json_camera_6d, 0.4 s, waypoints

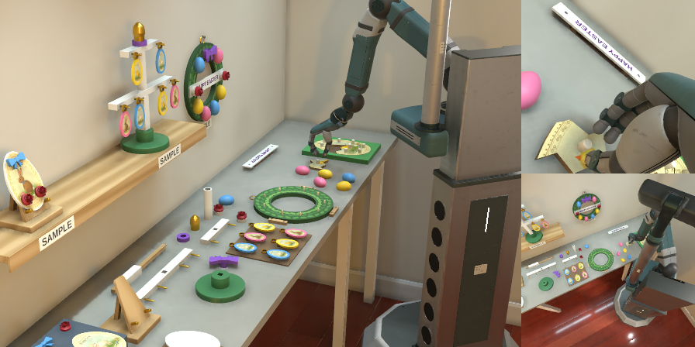R 215 -76 2758, 0 92 39, -83 -22 51, 18, tips 15 30 124, 24 63 125, 7 63 125. Base. Camera 1046, 1 -92 -39
{"arm": {"position": [0.215, -0.076, 2.758], "rotation": [-0.554, 0.326, -0.766, -0.833, -0.219, 0.509], "gripper": 0.018, "thumb": [0.015, 0.030, 0.124], "index": [0.024, 0.063, 0.125], "middle": [0.007, 0.063, 0.125]}, "base": [0.000, 0.000, 0.000]}

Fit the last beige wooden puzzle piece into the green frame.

{"arm": {"position": [0.210, -0.050, 2.768], "rotation": [-0.613, 0.258, -0.747, -0.790, -0.236, 0.566], "gripper": 0.018, "thumb": [0.015, 0.030, 0.124], "index": [0.024, 0.063, 0.125], "middle": [0.007, 0.063, 0.125]}, "base": [0.000, 0.000, 0.000]}
